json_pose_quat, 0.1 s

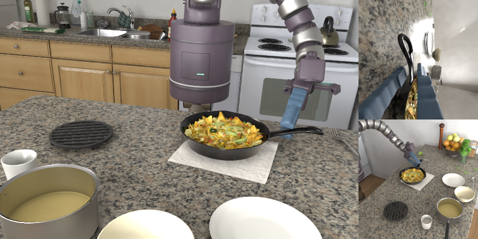R 643 362 991, 88 -24 -40, 42 0 91, 34. Camera 1511 262 1349, -89 -21 -39, -24 97 3
{"arm": {"position": [0.643, 0.362, 0.991], "rotation": [0.452, 0.638, 0.543, 0.307], "gripper": 0.034}}

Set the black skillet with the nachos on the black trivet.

{"arm": {"position": [0.668, 0.356, 0.982], "rotation": [0.484, 0.597, 0.534, 0.352]}}
